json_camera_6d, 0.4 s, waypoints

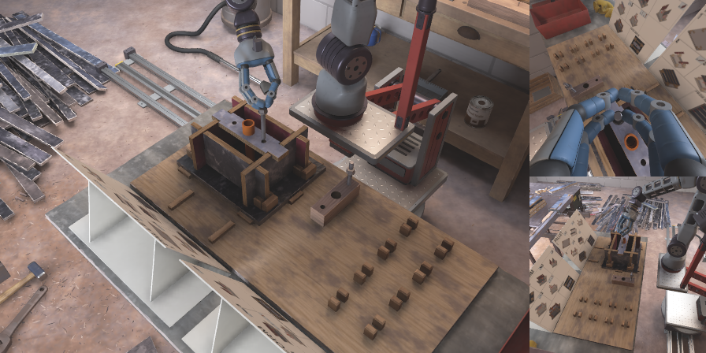R -2 -180 1288, 21 97 8, -96 23 -17, 0, tips 18 -5 146, 18 8 146, -18 12 147, -18 -12 147. Camera 1984, -2 -69 -73
{"arm": {"position": [-0.002, -0.180, 1.288], "rotation": [0.185, 0.041, -0.982, -0.959, 0.226, -0.171], "gripper": 0.000, "thumb": [0.018, -0.005, 0.146], "index": [0.018, 0.008, 0.146], "middle": [-0.018, 0.012, 0.147], "ring": [-0.018, -0.012, 0.147]}}

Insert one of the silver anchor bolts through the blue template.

{"arm": {"position": [-0.001, -0.176, 1.294], "rotation": [0.185, 0.041, -0.982, -0.959, 0.226, -0.171], "gripper": 0.000, "thumb": [0.018, -0.003, 0.145], "index": [0.018, 0.004, 0.145], "middle": [-0.018, 0.005, 0.144], "ring": [-0.018, -0.004, 0.144]}}
